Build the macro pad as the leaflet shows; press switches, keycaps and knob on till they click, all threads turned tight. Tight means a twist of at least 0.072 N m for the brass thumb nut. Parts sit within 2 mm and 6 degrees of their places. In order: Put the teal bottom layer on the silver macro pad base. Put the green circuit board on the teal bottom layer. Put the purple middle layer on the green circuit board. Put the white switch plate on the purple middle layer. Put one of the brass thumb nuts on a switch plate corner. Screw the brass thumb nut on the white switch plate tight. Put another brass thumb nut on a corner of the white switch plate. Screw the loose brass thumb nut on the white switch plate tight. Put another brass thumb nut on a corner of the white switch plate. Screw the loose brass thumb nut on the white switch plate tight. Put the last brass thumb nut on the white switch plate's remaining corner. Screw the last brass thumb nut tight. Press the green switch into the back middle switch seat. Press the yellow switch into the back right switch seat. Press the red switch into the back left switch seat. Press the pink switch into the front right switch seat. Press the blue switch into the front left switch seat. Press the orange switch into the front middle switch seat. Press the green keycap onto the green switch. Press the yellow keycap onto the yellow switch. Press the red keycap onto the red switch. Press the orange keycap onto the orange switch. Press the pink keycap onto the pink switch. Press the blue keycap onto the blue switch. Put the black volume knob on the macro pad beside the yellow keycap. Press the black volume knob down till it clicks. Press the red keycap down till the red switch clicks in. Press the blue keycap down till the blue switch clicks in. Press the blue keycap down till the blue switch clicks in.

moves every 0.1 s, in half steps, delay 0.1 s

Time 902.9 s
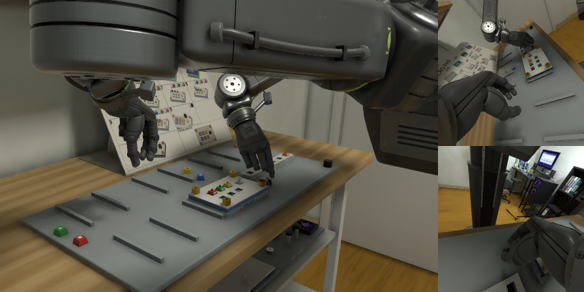C517 R530577458537593505513500401011t512523604i513556605m506537562r492534555l482533550e571508504 L469553409500600500467500406021t513477604i520444606m505443605r491466555l482467550e481496318

R500524498
R502514500
hold
hold
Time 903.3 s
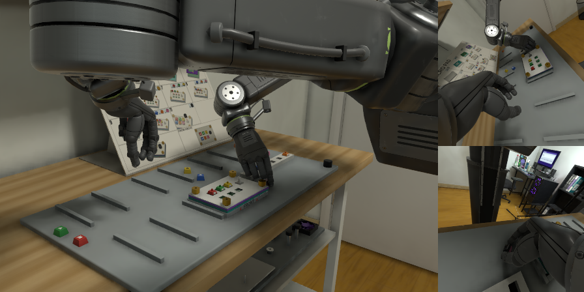C517 R530582457538592505512500401011t512523604i513556605m506537562r492534556l482533550e570511503 L469553409500600500467500406021t513477604i520444606m505443605r491466555l482467550e481496318

hold
Rt500503500i500497500
Rt500505500i500495500
Ri500495500
Rt500504500i500495500
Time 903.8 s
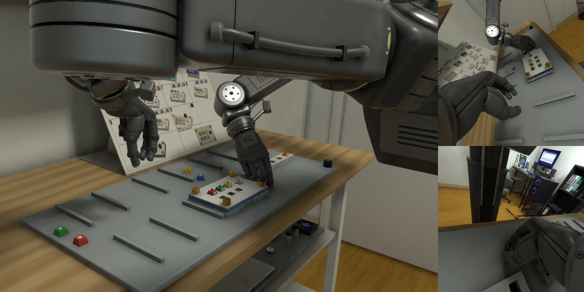C517 R530582457537593505513500401006t512526604i513553606m506537562r492534556l482533550e570511503 L469553409500600500467500406021t513477604i520444606m505443605r491466555l482467550e481496318

Rt500501500i500497500
Rt501504499i501495498m500500499r500500499
Rm500500497r500500498l501500498
Rt500506498i501494498r500500497
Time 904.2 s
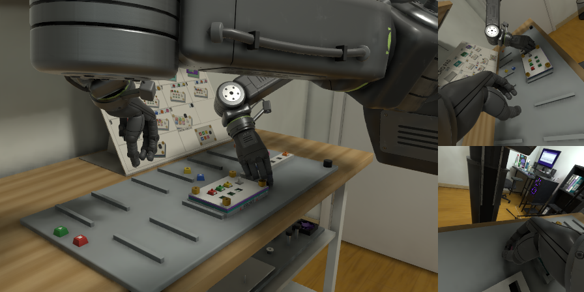C517 R530582457537593505513500401004t513527605i513550605m506537562r492534555l482533550e570511503 L469553409500600500467500406021t513477604i520444606m505443605r491466555l482467550e481496318

Rm500500497
Rt500506499r500500498l500500498
Rm500500498
hold
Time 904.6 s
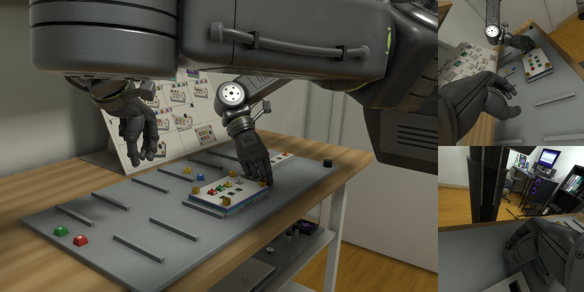C517 R530582457537593505513500401004t512527604i513550605m506537558r492534552l482533547e570511503 L469553409500600500467500406021t513477604i520444606m505443605r491466555l482467550e481496318

Rt501505499r499501499
R502496500
R502492500
R502478500
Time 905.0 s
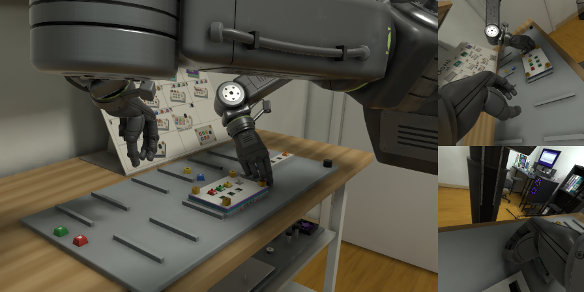C517 R530582457537593505513500401004t513527605i513550605m506537557r491534551l482533546e570511503 L469553409500600500467500406021t513477604i520444606m505443605r491466555l482467550e481496318

R502462498e500472502
R504444499498500508500e513454509 Le500504500
R508432500496500520500e535446521
R512436500494500540500
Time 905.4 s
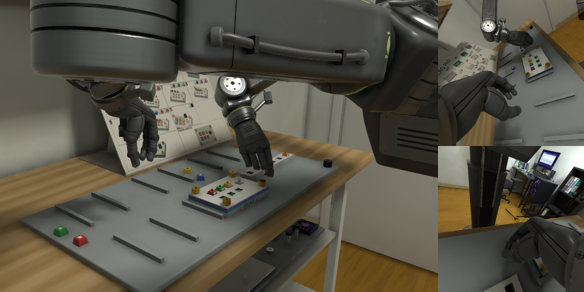C517 R530575457535594505513500401004t513527605i513550605m506537557r491534551l482533546e571507504 L469554409500600500467500406021t513477604i520444606m505443605r491466555l482467550e481497318

R518458500491500557500
R521482498490500571500
R521494498489500579500
R521500496488500581500e625518537
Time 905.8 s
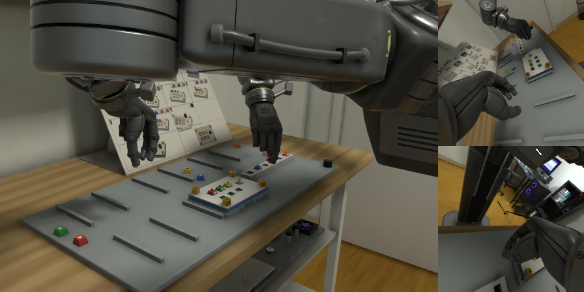C517 R531569457502600501513500401004t513527605i513550605m506537557r491534551l482533546e584501511 L469553409500600500467500406021t513477604i520444606m505443605r491466555l482467550e481497318

R521500496488500581500t501506498
R521506496488500581500m500500499r500500499l500501499
R521512498488500581500
R517530497491500567500
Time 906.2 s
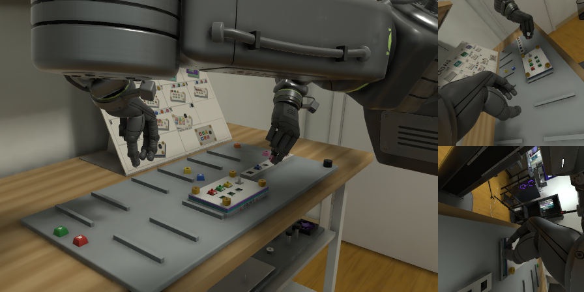C517 R533569456455589494513500401003t513527604i513550605m506537557r491534551l482534546e606506516 L469553409500600500467500406021t513477604i520444606m505443605r491466555l482467550e481496318

R513556498493500544500
R506568499498500522500
R502562498e496530497
R502542498
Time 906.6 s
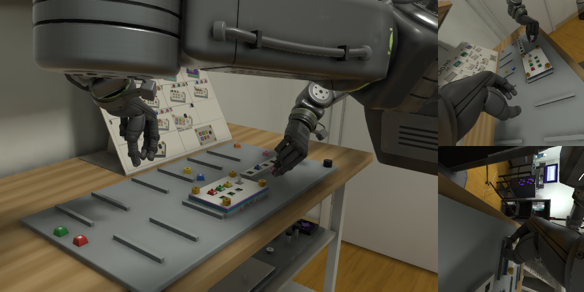C517 R534577456434574491513500401003t513528604i513550605m506537557r491534550l482534545e618516516 L469553409500600500467500406021t513477604i520444606m505443605r491466555l482467550e481496318

hold
hold
hold
hold
hold
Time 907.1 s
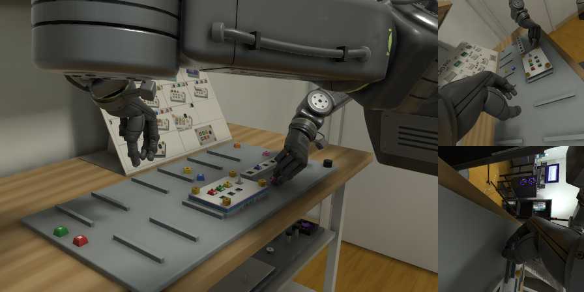C517 R534581456433574491513500401003t513528604i513550605m506537557r491534550l482534545e617518515 L469553409500600500467500406021t513477604i520444606m505443605r491466555l482467550e481496318

hold
R500500498
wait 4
R502502498
R502506498
R500508498
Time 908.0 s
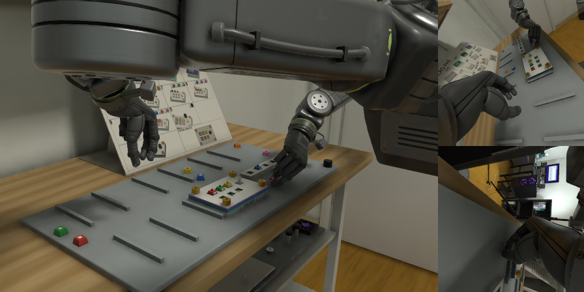C517 R534582456433574491513500401003t513528604i513550605m506537557r491534550l482534545e617518515 L469553409500600500467500406021t513477604i520444606m505443605r491466555l482467550e481496318

R500508500
hold
R502498500
hold
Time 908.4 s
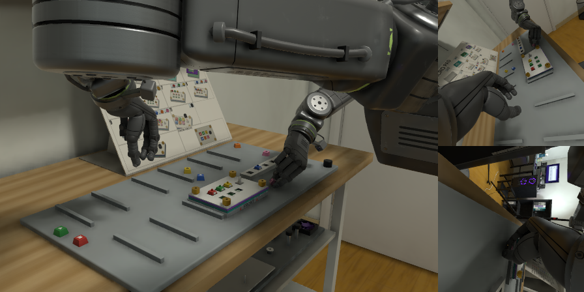C517 R534582456433574491513500401003t513528604i513550605m506537557r491534550l482534545e617518515 L469553409500600500467500406021t513477604i520444606m505443605r491466555l482467550e481496318

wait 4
Rt500503499i500497499
Rt500501500i500499500
Rt500499500i500501500
Rt500499500i500502500
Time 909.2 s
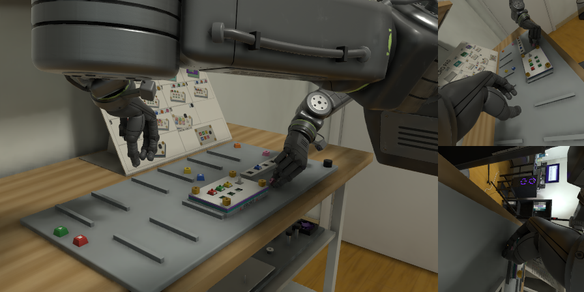C517 R534582456433574491513500401004t513527604i513550605m506537557r491534550l482534545e617518515 L469553409500600500467500406021t513477604i520444606m505443605r491466555l482467550e481496318

Rt500498500i500502500
Rt500497500i500503500
Rt500496500i499505500m500500502r500500502l500500501
Rm500499503l501499502
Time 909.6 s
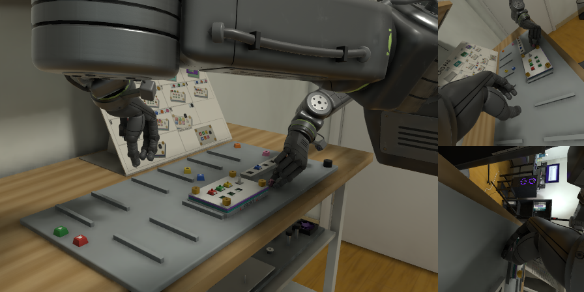C517 R534582456433574491513500401007t513525604i513553606m506537557r491534550l482534545e617518515 L469553409500600500467500406021t513477604i520444606m505443605r491466555l482467550e481496318

Ri500503500m500499503l500499503
Ri500501500m500499503r500500502l501499502
Rm500500502l500499502
Rr500500502l500500501
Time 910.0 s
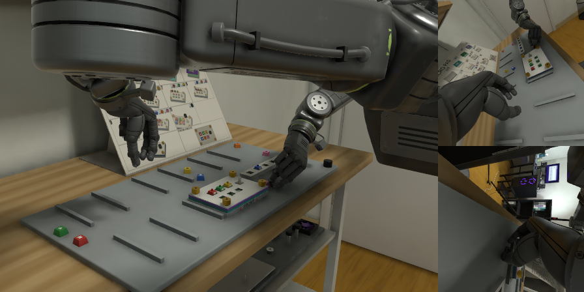C517 R534582456433574491513500401012t513522604i513557606m506536560r491534553l482533548e617518515 L469553409500600500467500406021t513477604i520444606m505443605r491466555l482467550e481496318

R500496498m499501501r500500502l500500501
R500484498m499501501
R502472498l501500501
R502458500m500500501
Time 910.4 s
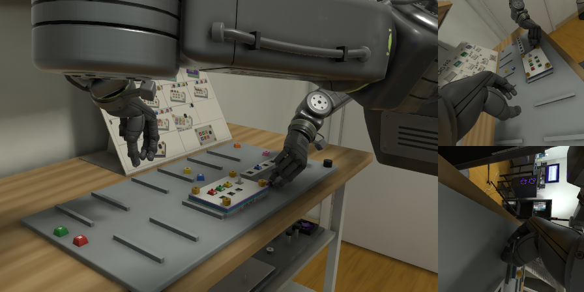C517 R533582456433574491513500401012t513522604i513557606m505536561r491534555l482533549e617518515 L469553409500600500467500406021t513477604i520444606m505443605r491466555l482467550e481496318

R502458500
R502472498
R502486498
hold
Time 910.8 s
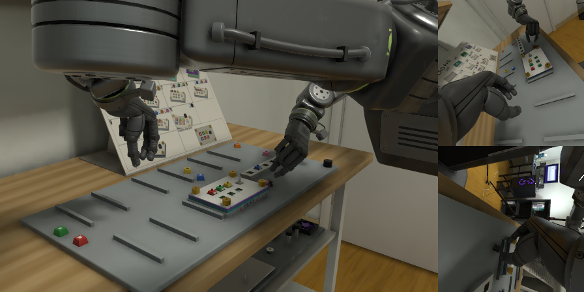C517 R534575456433574492513500401012t513522604i513557606m505536562r491534555l482533550e618515516 L469553409500600500467500406021t513477604i520444606m505443605r491466555l482467550e481496318

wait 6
Lt500501500i500499500
Lt500506501i499492501m500506496
Lt500517502i498481502m499515484
Lt500527500i495473499m500518470
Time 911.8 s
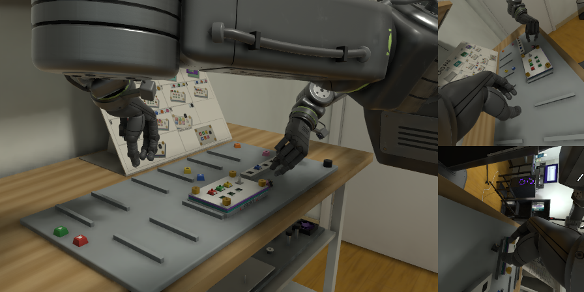C517 R534575456433574491513500401012t513522604i513557606m505536562r491534555l482533550e619515516 L469553409500600500467500406023t512479605i520442606m505445605r491466555l482467550e481496318

Lt500527498i495476497m500513467
Li495485496m501505474
hold
Li498498499m500500494
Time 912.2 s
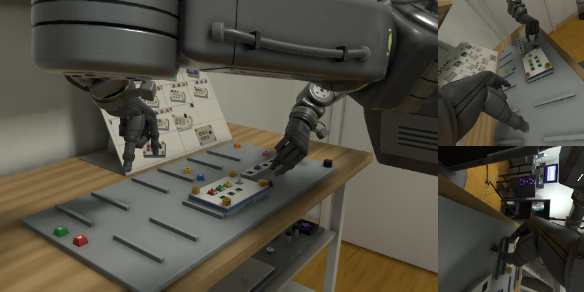C517 R534575456433574491513500401012t513522604i513557606m505536562r491534555l482533550e619515516 L469553409500600500467500406057t512507604i515413605m505463569r491466555l482467550e481496318

hold
Li499502500
R502486500498500498500 L511502506500498498500t500494501i499507501
R502468502498502498500 L525506517501496494500t500489501i500512501
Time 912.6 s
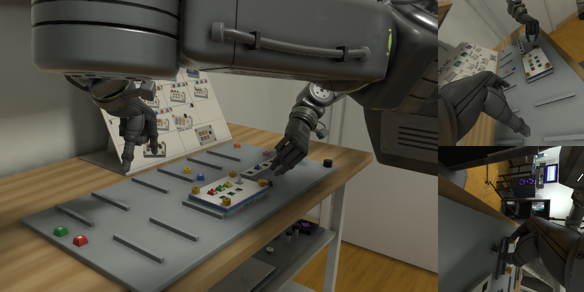C517 R534575456433574491513500401012t513522604i513557606m505536562r491534555l482533550e619515516 L469553409500600500467500406059t512510603i513415605m505463563r491466555l482467550e481496318

R507452516490514488500 L548512536500490488500t500487501i500510500
R514446531480528478500 L569518552502486482500t500488500
R523448547472544466500e550472494 L589524566500482478500t500489500i500506499
R526452556467554461500e559468491 L599528577501480476500t500488500i500509500e472498562
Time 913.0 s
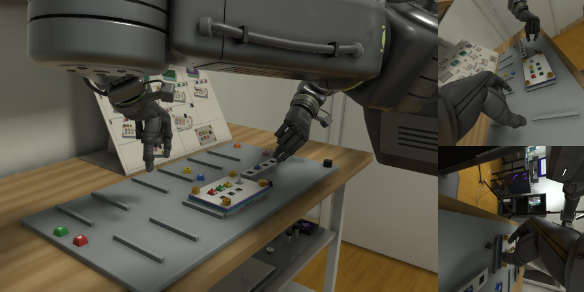C517 R535567459439579492502492400012t513522604i513557606m505536562r491534555l482533550e622512516 L477556415508600500473502404038t512495605i513427606m505463563r491466555l482467550e479496322

R527456560468560457500 L603530579501478474500t500489500i500510500e470494578
R527456562470564455500 L603530579501478474500t500490500i500511500e471500584
R528456563476566457500 L603530577501478474500t500491500i500506500e474502591
R528456563480568457500 L605530578500480471500t500498500i500507500
